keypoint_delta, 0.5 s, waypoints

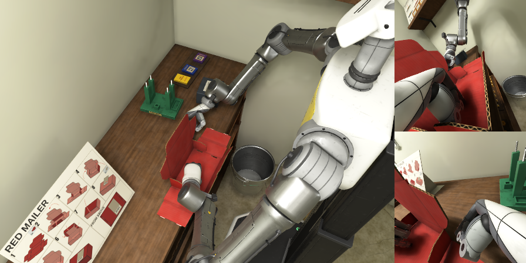R 8 1149 881, 1 63 -78, -97 21 15, 0, tips 22 47 87, 19 51 134, 6 47 80, -11 43 71. L 21 1179 689, 1 94 34, -2 34 -94, 0, tips 22 -47 87, 19 -49 134, 6 -47 80, -11 -43 71. Base. Camera 2014, 2 79 62, 100 -2 0

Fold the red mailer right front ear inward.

R621477486437536539439529549t500500500i500500501 L501514501499500497499501497t500499500i499496501r500500500 B500500500
